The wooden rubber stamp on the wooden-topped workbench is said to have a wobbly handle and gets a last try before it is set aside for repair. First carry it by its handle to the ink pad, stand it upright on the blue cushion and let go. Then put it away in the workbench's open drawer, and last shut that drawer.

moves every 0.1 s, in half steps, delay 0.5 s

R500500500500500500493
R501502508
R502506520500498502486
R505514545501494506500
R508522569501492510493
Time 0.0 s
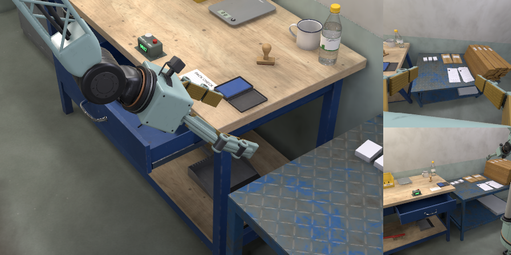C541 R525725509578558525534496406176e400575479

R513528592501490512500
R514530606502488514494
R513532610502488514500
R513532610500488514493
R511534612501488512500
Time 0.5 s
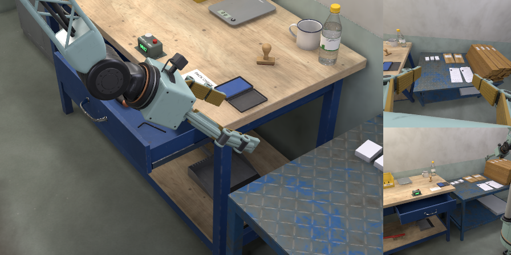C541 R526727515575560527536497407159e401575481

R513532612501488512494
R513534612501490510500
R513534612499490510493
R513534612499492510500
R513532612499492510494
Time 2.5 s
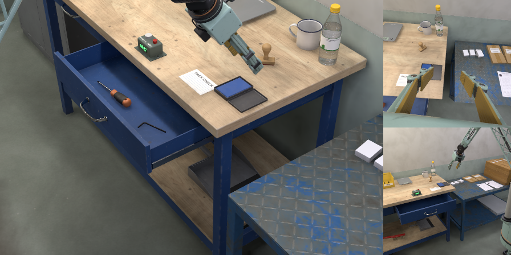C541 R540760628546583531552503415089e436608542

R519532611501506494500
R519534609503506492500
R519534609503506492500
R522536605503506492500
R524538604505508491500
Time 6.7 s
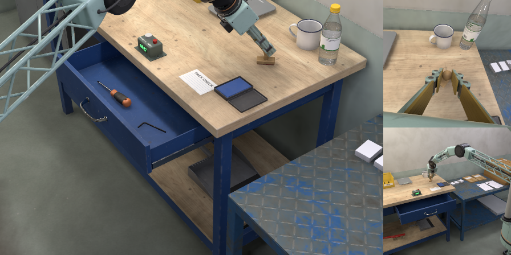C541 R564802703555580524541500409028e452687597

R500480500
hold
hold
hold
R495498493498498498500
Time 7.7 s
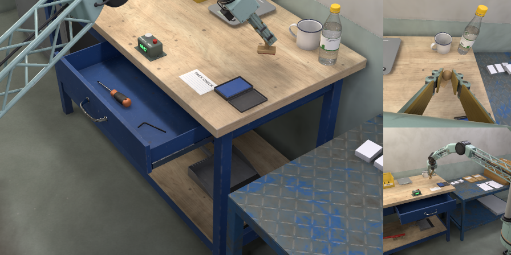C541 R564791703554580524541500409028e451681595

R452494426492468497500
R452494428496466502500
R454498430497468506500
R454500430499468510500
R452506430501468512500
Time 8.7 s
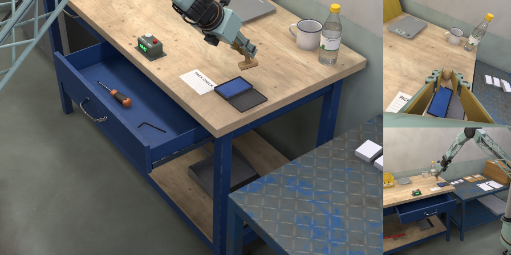C541 R545787677547576545577490436028e447644576

R497538490499494506500
R502526496
R504512500500498500500
hold
hold
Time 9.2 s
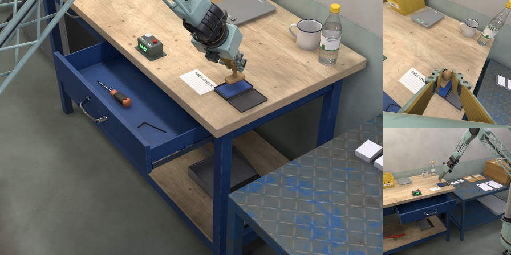C541 R535794665529580553588499453028e453639565

R500500500
hold
hold
hold
R500500500
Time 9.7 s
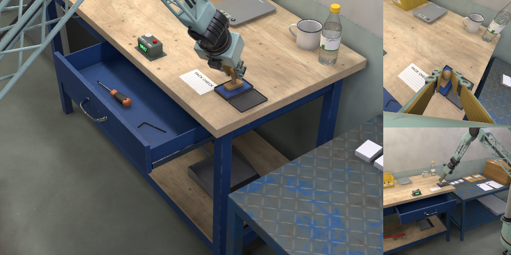C541 R535799664526581553590500456028e456642565

hold
hold
hold
hold
R500500500500500500520
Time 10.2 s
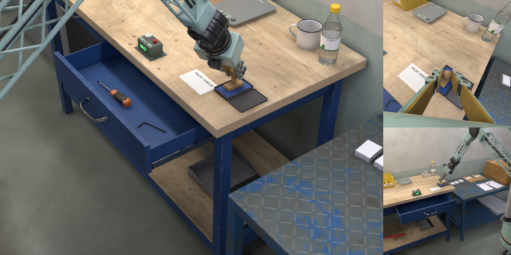C541 R535799664526581553590500455028e456642565

hold
hold
hold
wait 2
R500498498500500500524
R498492496
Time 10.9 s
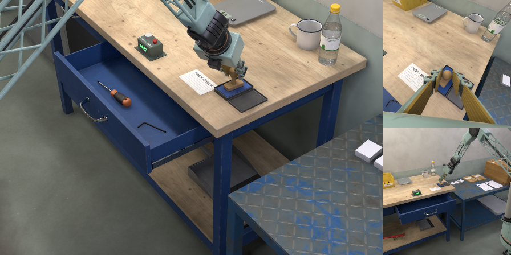C541 R535799664526580553590500455041e456642565

R495482489498500500500
R490466481496500502500
R487458474
R485456472496500504500
R486464478496500504500
R490474483
R493486489
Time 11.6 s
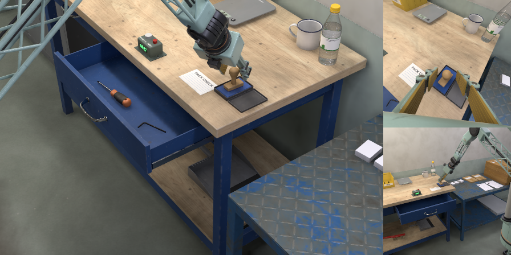C541 R535797663526581553590500455071e455640565

R499494494
hold
hold
hold
R502510504498500500488
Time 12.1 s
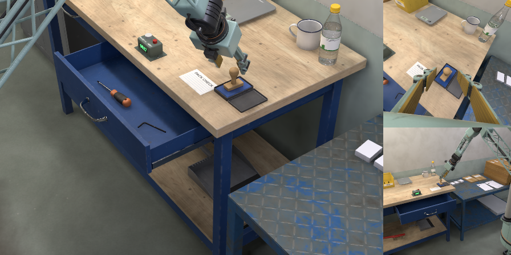C541 R532787657525582551589500455072e451631560

R505520511498500500476
R510536521
R513544528
R513542528
R511536523
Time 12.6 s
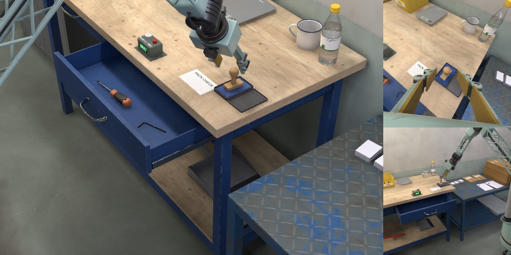C541 R531786656525583550589500455072e451630559

R508520515
R505514509
R504506504
R502500502
hold
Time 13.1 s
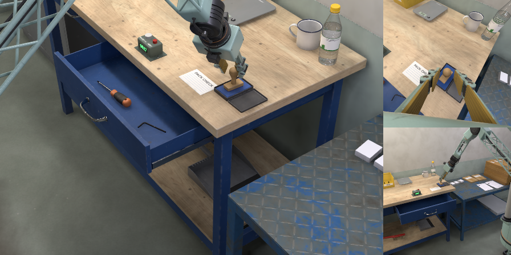C541 R534795661525584549590500456048e454638564

R500498500502500500473
R500500500
R500500500500500500500
hold
hold
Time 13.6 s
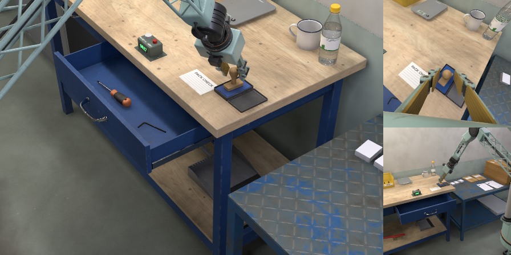C541 R535798663525583550590500455048e455642566

hold
hold
R500494500
R500486500500500500490
R500472500
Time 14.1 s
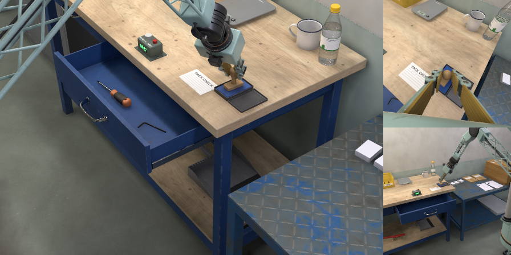C541 R535798664525583550590500455029e455642566

R500460500
R500454500
R500456498
R500468500
R500478500
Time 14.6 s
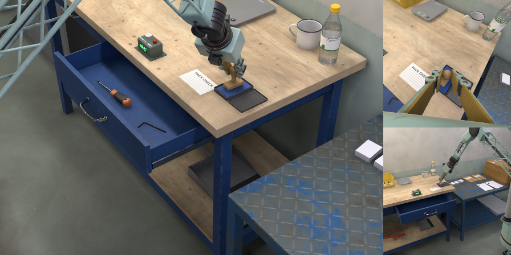C541 R535797664525583550589500455028e455641566

hold
hold
R500500500
hold
R498498500
